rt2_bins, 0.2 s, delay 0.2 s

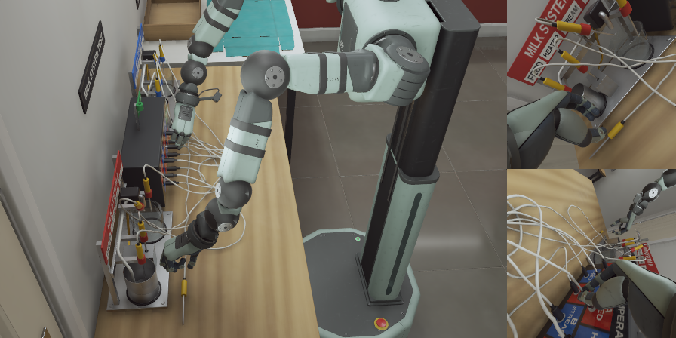R 557 -4 96, 34 -1 -94, 1 100 -1, 0, tips 13 30 105, 14 43 105, 5 37 55, -8 32 49. L 538 391 82, -1 1 -100, -100 1 2, 21, tips 13 -23 104, 20 -57 105, 5 -56 105, -9 -33 55. Base. Camera 437 1112 1039, -6 -73 -68, -100 7 1

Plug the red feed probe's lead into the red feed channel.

0 133 127 128 128 128 128 254 128 128 128 128 128 128 128 128 128 128 128 128 128 128 128 128 128 128 186 128 128 128 128 128 128 128 128 128 128 128 128 128 128 128
